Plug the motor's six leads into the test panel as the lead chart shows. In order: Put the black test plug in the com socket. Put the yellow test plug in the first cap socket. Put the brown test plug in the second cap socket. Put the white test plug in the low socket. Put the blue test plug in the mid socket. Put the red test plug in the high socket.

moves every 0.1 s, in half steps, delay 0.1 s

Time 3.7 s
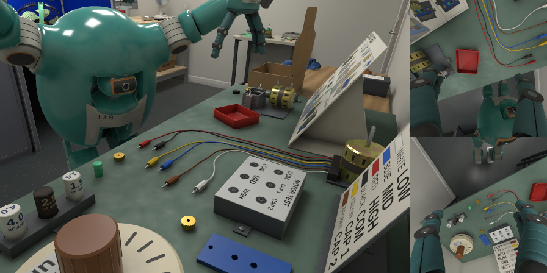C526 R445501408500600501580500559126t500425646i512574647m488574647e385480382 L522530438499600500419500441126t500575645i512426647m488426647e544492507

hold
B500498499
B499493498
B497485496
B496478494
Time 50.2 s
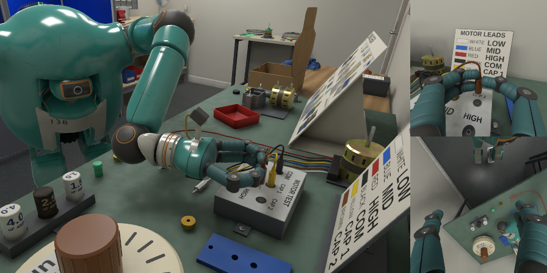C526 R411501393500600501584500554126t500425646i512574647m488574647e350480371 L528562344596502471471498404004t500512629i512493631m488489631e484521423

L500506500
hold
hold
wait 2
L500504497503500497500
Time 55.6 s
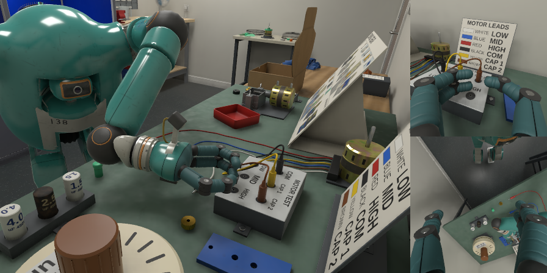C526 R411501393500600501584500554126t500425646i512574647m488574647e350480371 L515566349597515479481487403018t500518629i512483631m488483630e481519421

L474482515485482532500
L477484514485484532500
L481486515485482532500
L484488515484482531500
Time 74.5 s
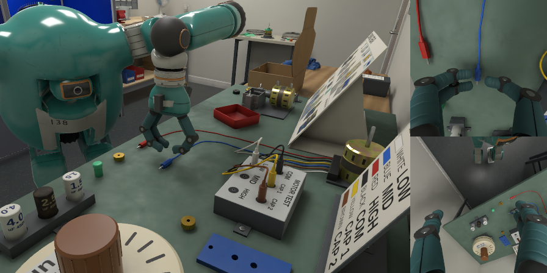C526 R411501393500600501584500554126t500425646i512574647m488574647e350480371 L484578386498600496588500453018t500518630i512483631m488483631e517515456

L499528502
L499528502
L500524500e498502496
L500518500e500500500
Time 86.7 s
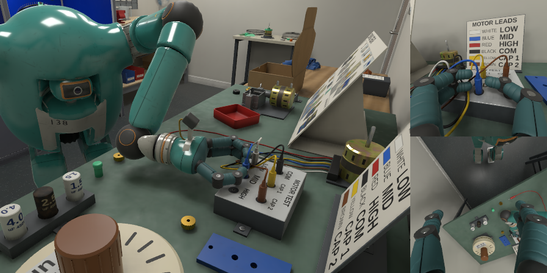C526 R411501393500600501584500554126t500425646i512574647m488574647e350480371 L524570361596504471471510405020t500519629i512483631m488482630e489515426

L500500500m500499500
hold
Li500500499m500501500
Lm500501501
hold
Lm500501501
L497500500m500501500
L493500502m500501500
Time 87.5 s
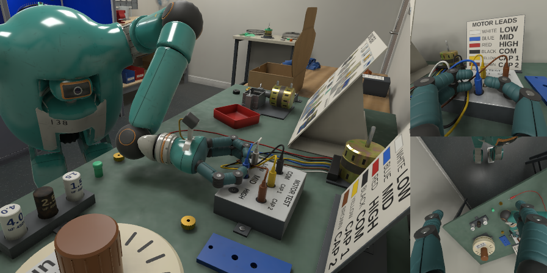C526 R411501393500600501584500554126t500425646i512574647m488574647e350480371 L524570361596504471471510405018t500518630i512483630m488482631e489515426

L483498504m500501500
L472496508
L464492511495500503500
L461490514488500511500
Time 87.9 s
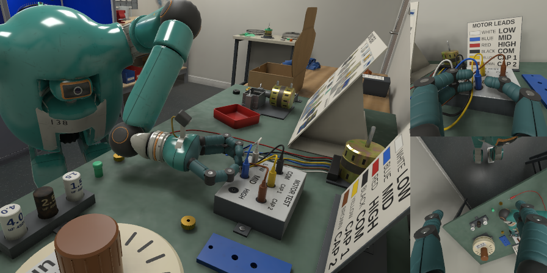C526 R411501393500600501584500554126t500425646i512574647m488574647e350480371 L518569362596504471471509405018t500518630i512483630m488483631e487513426

L460488518481500518500
L457484521477498523500
L458484524475498526500
L461486524475500529500
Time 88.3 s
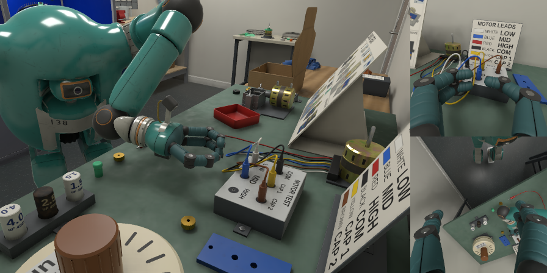C526 R411501393500600501584500554126t500425646i512574647m488574647e350480371 L509566367594515470472489405018t500518630i512483630m488483631e489509429

L464486527475500529500
L464486527477500530500
L465488528480500533500e522478527
L465488528481498534500e522476530
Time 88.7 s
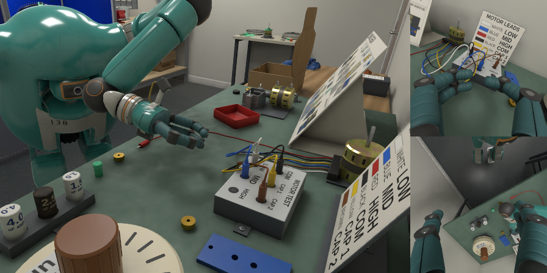C526 R411501393500600501584500554126t500425646i512574647m488574647e350480371 L501563373589531466477466409018t500518630i512483630m488483631e495504435

L464488529484498534500
L465490531485498535500
L467490532487496536500
L468492533490494536500
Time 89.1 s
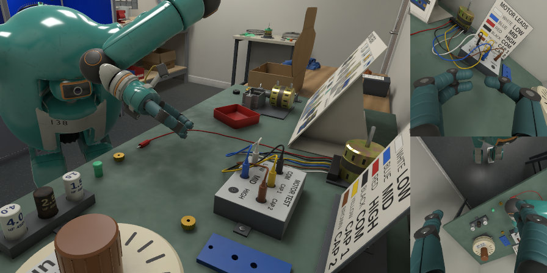C526 R411501393500600501584500554126t500425646i512574647m488574647e350480371 L493561380579549463490451413018t500518630i512483630m488483631e500500442

L468494531492494536500
L469494529495492536500
L471496530497490537500
L471498530498488536500e518490529
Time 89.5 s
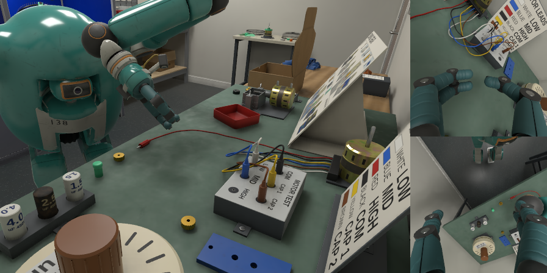C526 R411501393500600501584500554126t500425646i512574647m488574647e350480371 L485560387565567465509447416018t500518630i512483630m488483631e506499449

L474498530501486535500
L473498527501484535500
L476502527502482534500
L478504526504480532500
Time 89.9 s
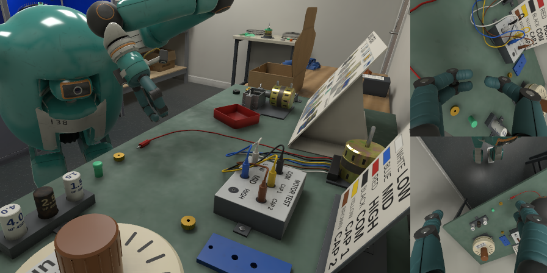C526 R411501393500600501584500554126t500425646i512574647m488574647e350480371 L479560393549582472533453418018t500518630i512483630m488483631e509499454

L479504524506480532500
L480504523506480532500
L482506521505478531500
L483510522505476528500
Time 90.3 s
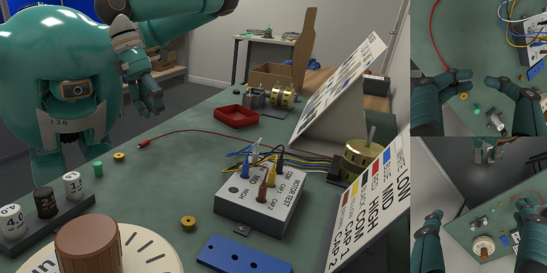C526 R411501393500600501584500554126t500425646i512574647m488574647e350480371 L474561399532593482555467424018t500518630i512483630m488483631e512501458

L484512521505476528500
L486512519505474528500
L486514517506474527500
L488516516506472527500
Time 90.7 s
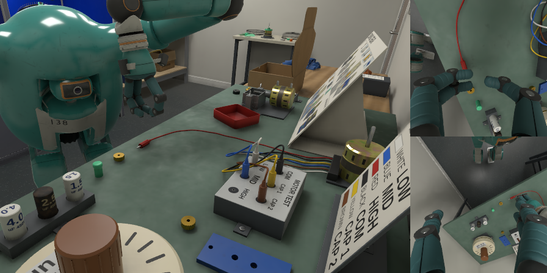C526 R411501393500600501584500554126t500425646i512574647m488574647e350480371 L470564403515598491574483435018t500518630i512483630m488483631e516504461

L488522516505472525500e514510520
L490526515503472524500
L492534512503478518500
L492544509502488510500
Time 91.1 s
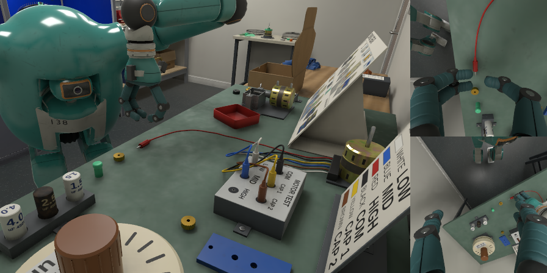C526 R411501394500600501584500554126t500425646i512574647m488574647e350480371 L468570407499600495587499451018t500518630i512483630m488483631e519507465

L495540506
L497528503
L500516500
hold
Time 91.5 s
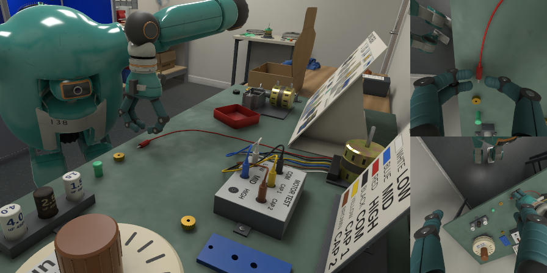C526 R411501393500600501584500554126t500425646i512574647m488574647e350480371 L467577407498600495588500453018t500518630i512483630m488483631e520510464

hold
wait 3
L502506501
L503514503
L505520504
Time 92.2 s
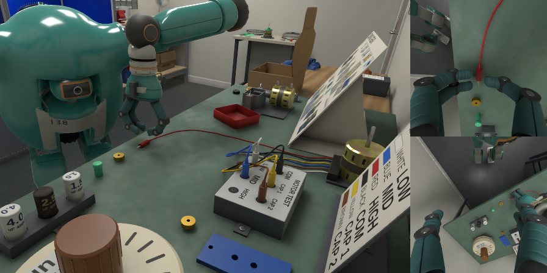C526 R411501393500600501584500554126t500425646i512574647m488574647e350480371 L467578408498600495588500453018t500518630i512483630m488483631e520511464

L503524503
L502526501
L500524500
L500520500
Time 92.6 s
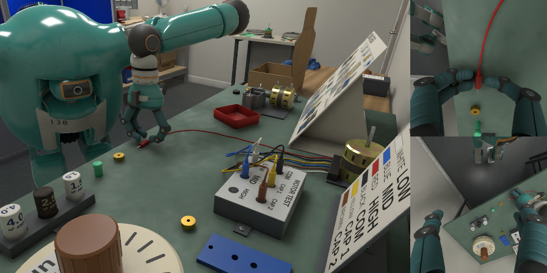C526 R411501393500600501584500554126t500425646i512574647m488574647e350480371 L468583408498600495588500453018t500518630i512483630m488483631e521513464

L500516500
hold
Li500500501
Lt500496500i500503501m500504500
Lt500495500i500504501m500505500
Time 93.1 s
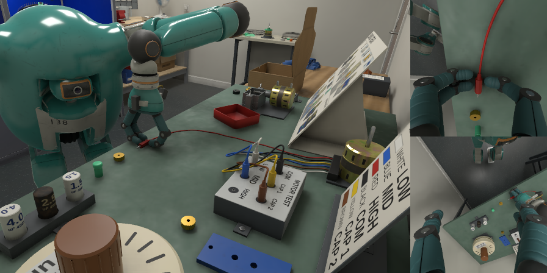C526 R411501393500600501584500554126t500425646i512574647m488574647e350480371 L467585408498600495588500453017t500518629i512483630m488484631e521514463

Li500504501m500505500
Lt500496500i500504501m500505500
Lt500502500i500504501m500500499
Li500504501
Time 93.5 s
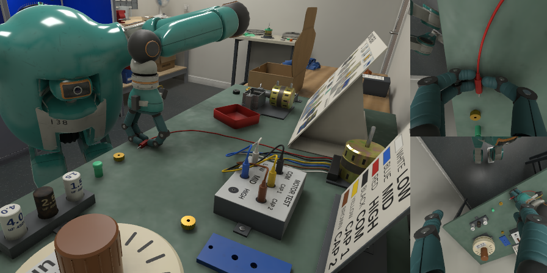C526 R411501393500600501584500554126t500425646i512574647m488574647e350480371 L467585408498600495588500453008t500513630i512488630m488488631e521514463

Lt500500499i500499500m500502499
Lt500496498i500499500m500504499
Lt500494497i500500499m500505498
Li500502499
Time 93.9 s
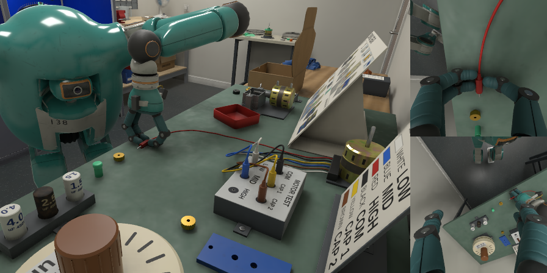C526 R411501393500600501584500554126t500425646i512574647m488574647e350480371 L468585408498600495588500453008t500514629i512489630m488489630e521514463

Lt500495498m500504498
hold
Li500503499
Lm500505498
hold
L500500500t500494497i500504499m500506498
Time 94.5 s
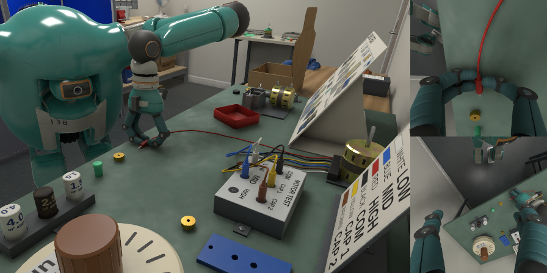C526 R411501393500600501584500554126t500425646i512574647m488574647e350480371 L468585408498600495588500453007t500513629i512490629m488489630e521514463

L500494500t500489494i500508496m500510495
L501484498t500486491i500511494m500513493
L503468497t500486491i500511494
L502456494500502500500t500486491i500511494m500513493
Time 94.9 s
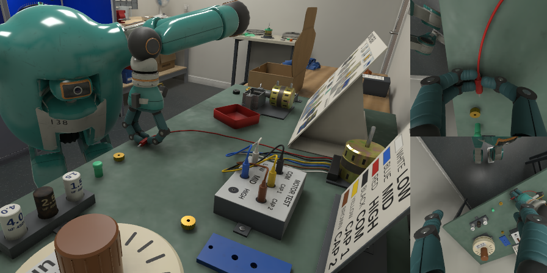C526 R411501393500600501584500554126t500425646i512574647m488574647e350480371 L468582408498600495588500453005t500512628i512490629m488489630e521513464

L504456490501508493500
L508458485502516486500e482468484
L510464482501522480500e477472475
L511468478501526474500e477474472
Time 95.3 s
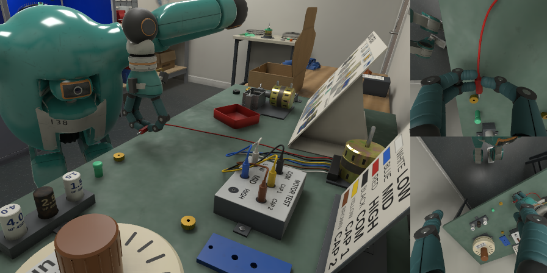C526 R411501393500600501584500554126t500425646i512574647m488574647e350480371 L470573405506600496582492443005t500512629i512491629m488489630e517507461

L514472475501526472500
L514476475499526470500
L515478473499526470500
L517480475499524470500
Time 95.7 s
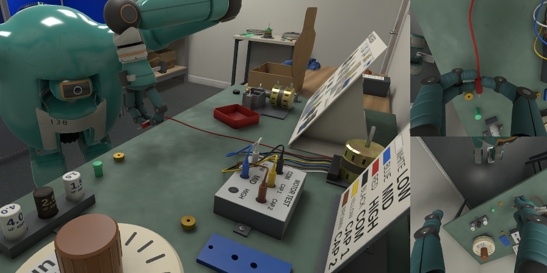C526 R411501393500600501584500554126t500425646i512574647m488574647e350480371 L473567399527596493566476428005t500512629i512491629m488489630e512503455

L519482472499522470500
L519484469501522469500
L519486469502522467500
L522486469502522467500
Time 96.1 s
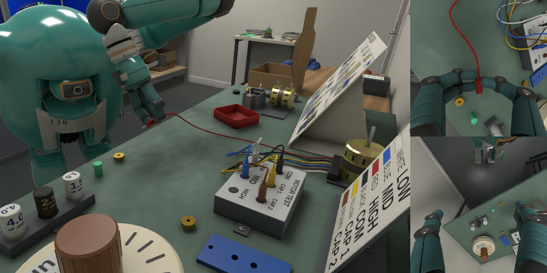C526 R411501393500600501584500554126t500425646i512574647m488574647e350480371 L478563393546588487545464419005t500512629i512491629m488489630e507500449

L523488467504520469500
L525490466504518469500
L526490464503518466500
L527492463505516464500
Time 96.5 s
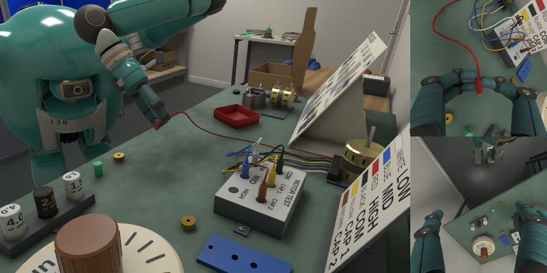C526 R411501393500600501584500554126t500425646i512574647m488574647e350480371 L484561385564574481523457413005t500512629i512491629m488489630e501499444

L527494463506514466500
L529494461509514465500e468498472
L529494461509514465500e469496475
L530494463511512467500
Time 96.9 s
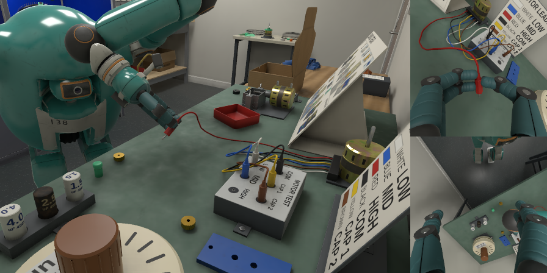C526 R411501393500600501584500554126t500425646i512574647m488574647e350480371 L491559376579557477503460409005t500512629i512491629m488489630e495499438

L531498461513510467500
L533498460515510465500
L534500461516510466500
L534502461518508468500
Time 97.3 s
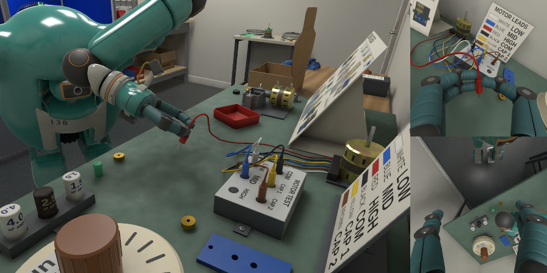C526 R411501393500600501584500554126t500425646i512574647m488574647e350480371 L498558367589538476487471405005t500512629i512491629m488489630e489501432

L536502462518508468500
L534502464519508469500
L534504464522508469500
L536506465523508470500
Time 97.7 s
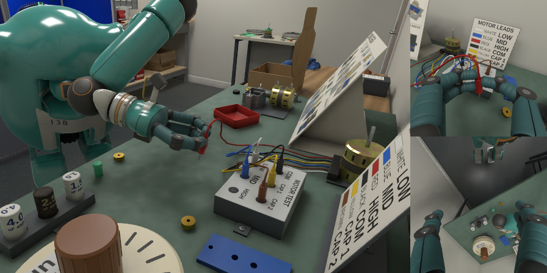C526 R411501393500600501584500554126t500425646i512574647m488574647e350480371 L506558359595519475477491403005t500512629i512491629m488489630e484506427

L539510465524510473500
L539512468522508474500
L535516472516506482500
L533520478508504491500
